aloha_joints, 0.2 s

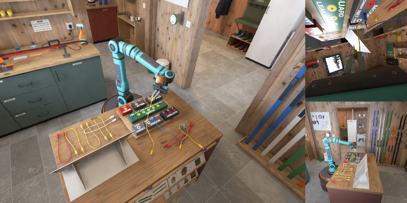R joints -42 -9 115 -74 84 105, 573 178 199, 66 -69 -29, 73 69 0, 11. Base. Camera 1442 -65 979, -71 20 -67, 23 97 4
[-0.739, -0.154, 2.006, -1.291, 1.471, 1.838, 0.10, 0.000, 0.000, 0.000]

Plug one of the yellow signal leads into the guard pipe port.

[-0.803, -0.156, 2.101, -1.234, 1.486, 1.941, 0.00, 0.000, 0.000, 0.000]
